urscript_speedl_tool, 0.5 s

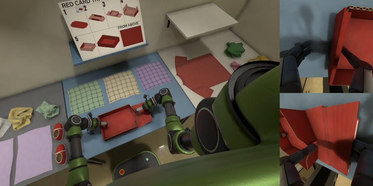R 6 918 362, -47 86 -18, 80 50 32, 46, tips 0 -32 130, 12 31 130, -12 31 130. L -277 918 247, 6 100 3, 93 -6 37, 82, tips 0 49 145, 12 -49 147, -12 -50 146. Base. Camera 939, 0 86 50, 100 0 0

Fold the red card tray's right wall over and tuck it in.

speedl(in_tool([-0.001, -0.001, 0.000, 0.00, 0.00, 0.00]), a=5) # right
rq_move(162) # right
set_thumb([0.000, 0.000, 0.000]) # right
set_index([0.000, 0.000, 0.000]) # right
set_middle([0.000, 0.000, 0.000]) # right
speedl(in_tool([-0.012, 0.031, -0.103, 0.09, -0.01, 0.00]), a=5) # left
rq_move(112) # left
set_thumb([0.000, -0.004, 0.000]) # left
set_index([0.000, 0.016, -0.002]) # left
set_middle([0.000, 0.019, -0.001]) # left
set_base([0.000, 0.000, 0.000])
